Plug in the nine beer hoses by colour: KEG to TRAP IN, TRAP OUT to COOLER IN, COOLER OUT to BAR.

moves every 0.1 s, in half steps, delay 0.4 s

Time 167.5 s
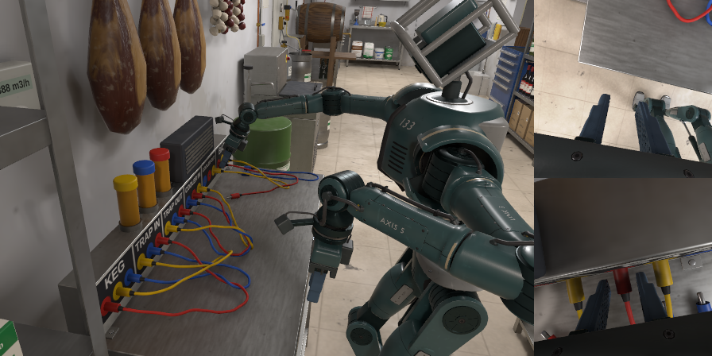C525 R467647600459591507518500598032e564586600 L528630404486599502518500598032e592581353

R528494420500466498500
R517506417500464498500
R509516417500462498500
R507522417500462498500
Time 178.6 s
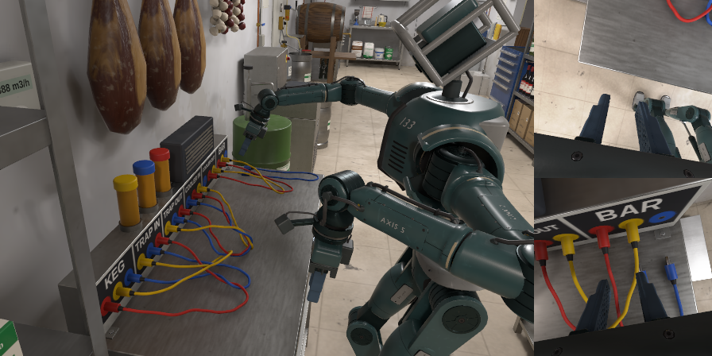C525 R486638607460591506515500599032e582581613 L528630404486599502518500598032e592581353

hold
R507500505500496500468
R512502512500492500500
R512512512
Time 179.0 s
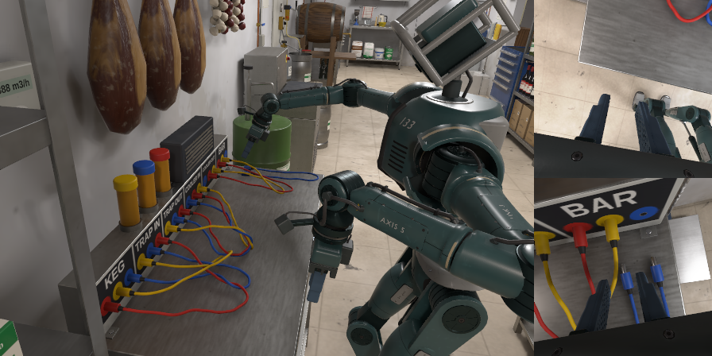C525 R487641610460591506515500599032e583582613 L528630404486599502518500598032e592581353

R507524507500498500500
R503534504500498500500
R500540502
R500540498
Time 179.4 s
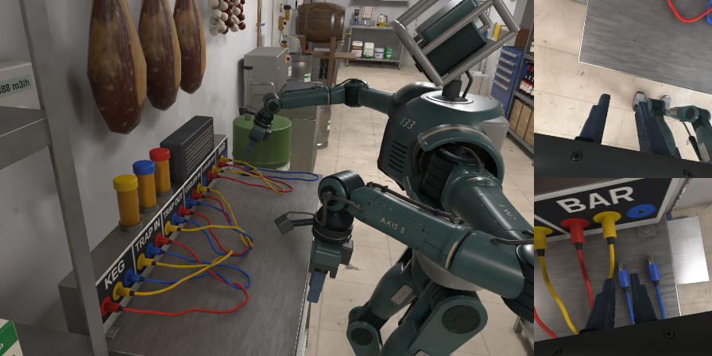C525 R489642612460591505512500599010e585582614 L528630404486599502518500598032e592581353

R500538498
R497530496
R495522493500500500525
R492512489
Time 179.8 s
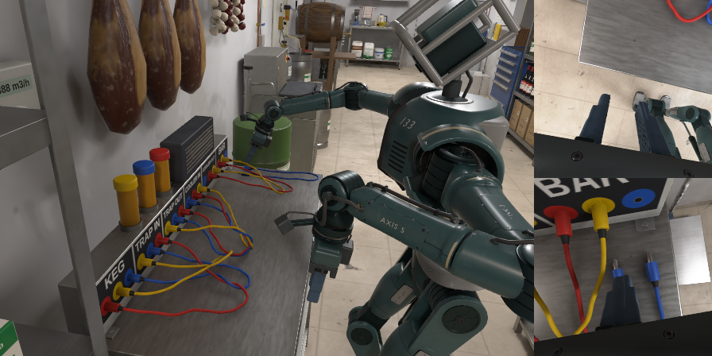C525 R489650612460591504511500599000e584585613 L528630404486599502518500598032e592581353

R493506487
R496502491
hold
hold
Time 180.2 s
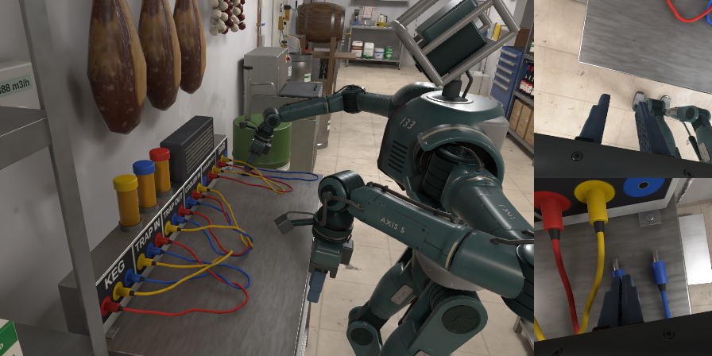C525 R488655611460591504511500599006e583587613 L528630404486599502518500598032e592581353

hold
R502514500
R502528500
R502530500
R500520500
